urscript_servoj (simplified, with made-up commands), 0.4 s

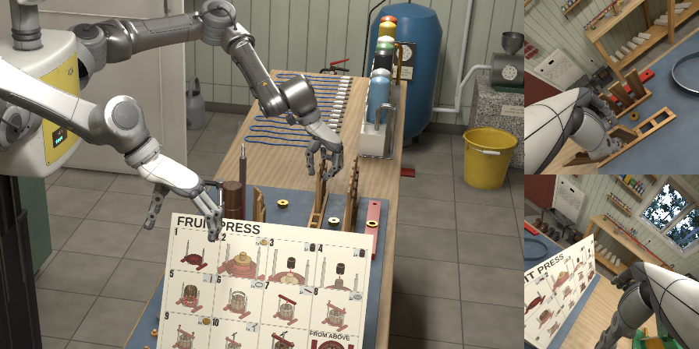R joints -5 134 -4 129 85 -29 57, 536 -425 362, 0 0 -100, 100 0 0, 104, tips 9 -10 133, 25 112 135, 7 113 135, -11 113 131. L joints 79 63 -95 100 63 -51 67, 715 285 145, -16 0 -99, -99 1 16, 22, tips 15 -30 134, 25 -68 136, 7 -68 135, -11 -44 71. Torso joints 833. Base. Camera 898 -1660 1110, -15 88 -45, 98 18 2
right: servoj([-0.0936, 2.3330, -0.0660, 2.2560, 1.4883, -0.5002, 0.9905])
right: rq_move(0)
right: set_thumb([0.009, -0.010, 0.133])
right: set_index([0.025, 0.112, 0.135])
right: set_middle([0.007, 0.113, 0.135])
right: set_ring([-0.011, 0.113, 0.131])
left: servoj([1.3799, 1.1012, -1.6547, 1.7428, 1.0932, -0.8821, 1.1678])
left: rq_move(202)
left: set_thumb([0.015, -0.030, 0.134])
left: set_index([0.025, -0.068, 0.136])
left: set_middle([0.007, -0.068, 0.135])
left: set_ring([-0.011, -0.044, 0.071])
set_torso([0.833])
set_base([0.000, 0.000, 0.0000])

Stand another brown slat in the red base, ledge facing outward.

left: servoj([1.3801, 1.0996, -1.6544, 1.7421, 1.0929, -0.8827, 1.1684])
left: rq_move(246)
left: set_thumb([0.018, -0.048, 0.132])
left: set_index([0.024, -0.053, 0.131])
left: set_middle([0.006, -0.053, 0.128])
set_base([0.000, 0.000, -0.0003])
